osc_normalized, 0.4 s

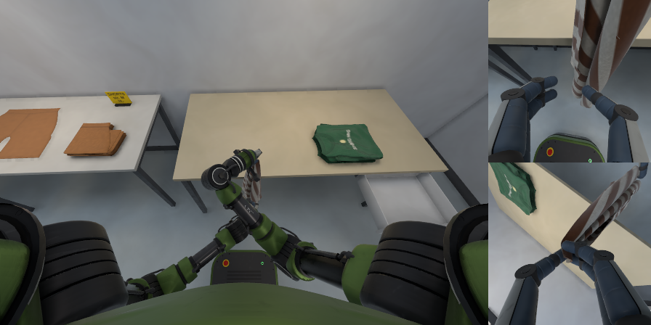R 490 -39 1132, 56 -34 -76, -39 70 -60, 0, tips 0 -8 143, 12 -2 144, -12 3 146. L 410 -4 843, 75 16 -64, 9 -99 -14, 37, tips 0 27 146, 12 -26 147, -12 -26 147. Base. Head 0 57. Camera 102 1 1714, 54 0 -84, 0 -100 0

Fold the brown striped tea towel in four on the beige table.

[0.000, 0.000, 0.000, 0.000, 0.000, 0.000, 1.00, 0.000, 0.000, 0.000, 0.000, 0.000, 0.000, 0.000, 0.000, 0.000, 0.126, -0.015, -0.077, 0.000, 0.000, 0.000, 0.42, 0.000, 0.000, 0.000, 0.000, 0.000, 0.000, 0.000, 0.000, 0.000, 0.000, 0.000, 0.000, 0.000, 0.000]
